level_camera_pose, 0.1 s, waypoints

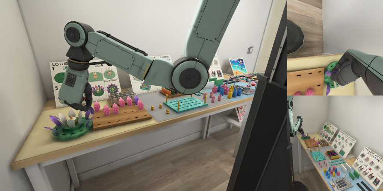R -232 224 485, -5 79 61, -40 54 -74, 0, tips 19 46 148, 22 65 150, 8 54 76, -14 51 67. Base. Camera 357, -1 36 93, 100 2 0
R442556371495579561460554426000t500500500i500500500m500500500r500500500 B500500500

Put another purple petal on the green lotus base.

R437559366474580554488553416000t501509497i501490497r500500501 B499500500
